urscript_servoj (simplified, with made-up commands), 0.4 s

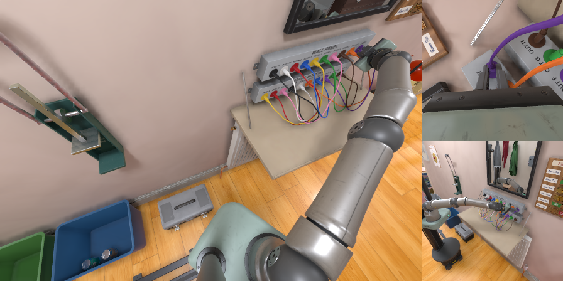R joints 3 68 11 26 40 25 -120, 965 60 1077, 88 34 -33, -42 26 -87, 12. Torso joints 480. Camera -12 190 1476, 42 31 -85, 59 -81 0
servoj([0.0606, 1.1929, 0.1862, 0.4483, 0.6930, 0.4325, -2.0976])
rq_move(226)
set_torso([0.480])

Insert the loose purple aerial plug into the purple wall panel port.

servoj([0.0157, 1.2934, 0.1022, 0.2406, 0.6452, 0.5131, -1.9597])
rq_move(254)
